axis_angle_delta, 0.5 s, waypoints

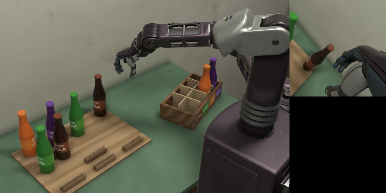R 632 -251 218, 6 -5 -100, 100 6 6, 36, tips 12 15 104, 20 63 105, 5 64 105, -8 34 56, -18 33 50. Base. Camera -159 553 915, 54 -62 -58, -75 -66 1

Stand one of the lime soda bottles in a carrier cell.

position: 7.0 16.9 -0.5; rotation: 0.11 -0.07 0.99 3.4; thumb: 0.0 0.0 0.0; index: 0.0 0.0 0.0; middle: 0.0 0.1 0.0; ring: 0.0 0.0 0.0; little: 0.0 0.0 0.0
